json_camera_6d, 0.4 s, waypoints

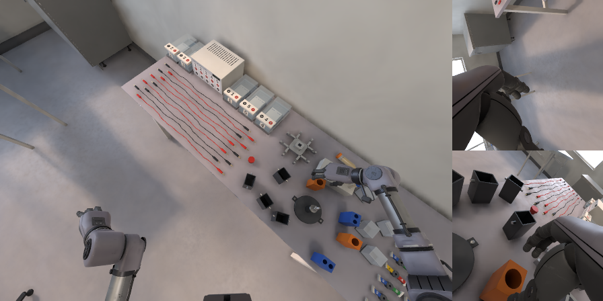R 437 135 794, 0 36 93, -91 -39 15, 65, tips 15 7 125, 24 87 125, 5 87 125, -11 40 66, -27 37 59. L -449 276 595, -68 57 46, 24 77 -59, 96, tips 15 12 123, 26 -105 124, 5 -106 125, -16 -106 122, -40 -102 103. Base. Camera 916, 0 -36 -93
{"right": {"position": [0.437, 0.135, 0.794], "rotation": [-0.417, 0.848, -0.326, -0.909, -0.390, 0.148], "gripper": 0.065, "thumb": [0.015, 0.007, 0.125], "index": [0.024, 0.087, 0.125], "middle": [0.005, 0.087, 0.125], "ring": [-0.011, 0.040, 0.066], "little": [-0.027, 0.037, 0.059]}, "left": {"position": [-0.449, 0.276, 0.595], "rotation": [0.690, 0.293, 0.662, 0.242, 0.768, -0.593], "gripper": 0.096, "thumb": [0.015, 0.012, 0.123], "index": [0.026, -0.105, 0.124], "middle": [0.005, -0.106, 0.125], "ring": [-0.016, -0.106, 0.122], "little": [-0.040, -0.102, 0.103]}, "base": [0.000, 0.000, 0.000]}

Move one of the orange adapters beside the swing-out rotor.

{"right": {"position": [0.439, 0.149, 0.826], "rotation": [-0.408, 0.853, -0.325, -0.913, -0.381, 0.146], "gripper": 0.063, "thumb": [0.015, 0.008, 0.125], "index": [0.024, 0.086, 0.125], "middle": [0.005, 0.085, 0.125], "ring": [-0.011, 0.040, 0.066], "little": [-0.027, 0.037, 0.059]}, "left": {"position": [-0.449, 0.275, 0.595], "rotation": [0.694, 0.290, 0.659, 0.241, 0.769, -0.592], "gripper": 0.096, "thumb": [0.015, 0.012, 0.123], "index": [0.026, -0.105, 0.124], "middle": [0.005, -0.106, 0.125], "ring": [-0.016, -0.106, 0.122], "little": [-0.040, -0.102, 0.103]}, "base": [-0.001, 0.000, 0.000]}
